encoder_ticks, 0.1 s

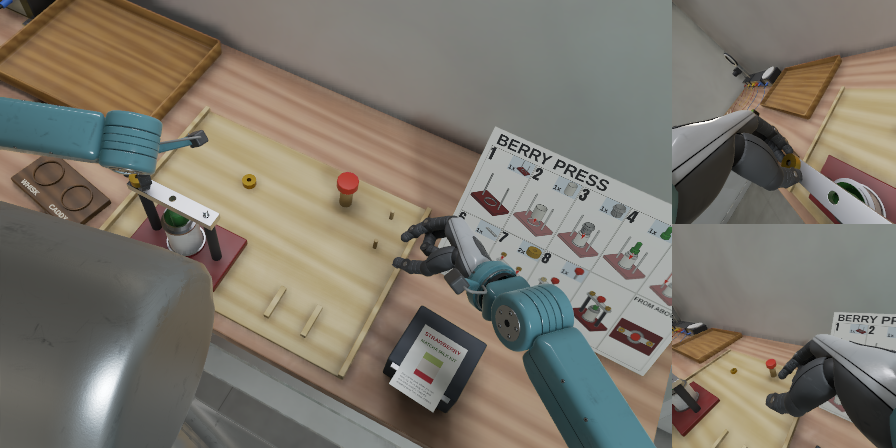R joints 52 54 -68 107 77 -28 48, 468 -101 225, -15 73 -67, 98 19 0, 15, tips 15 25 125, 15 68 126, 7 44 74. L joints 63 57 -81 123 40 -110 129, 395 326 182, 0 0 -100, -39 -92 0, 22, tips 16 -27 125, 21 -64 126, 4 -63 126. Torso joints 447. Camera 50 -179 960, 47 21 -86, 49 -87 5
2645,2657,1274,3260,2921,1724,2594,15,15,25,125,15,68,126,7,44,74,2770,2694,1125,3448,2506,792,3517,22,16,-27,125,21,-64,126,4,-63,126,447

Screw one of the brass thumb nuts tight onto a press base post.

2646,2657,1274,3261,2919,1723,2597,16,15,26,125,15,68,126,6,44,74,2792,2773,1074,3512,2442,937,3351,6,15,-40,122,21,-58,124,4,-63,125,446
